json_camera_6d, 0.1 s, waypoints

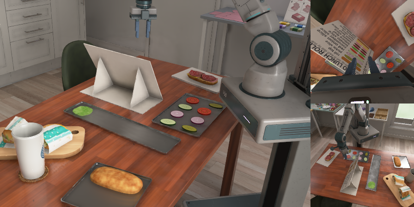R -57 -304 1539, -6 89 45, 97 -6 25, 35. Base. Camera 717, 5 -89 -45
{"arm": {"position": [-0.057, -0.304, 1.539], "rotation": [-0.247, -0.447, 0.860, 0.967, -0.061, 0.246], "gripper": 0.035}, "base": [0.000, 0.000, 0.000]}

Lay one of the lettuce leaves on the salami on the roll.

{"arm": {"position": [-0.134, -0.293, 1.474], "rotation": [-0.023, -0.443, 0.896, 0.998, 0.040, 0.046], "gripper": 0.030}, "base": [0.000, 0.000, 0.000]}
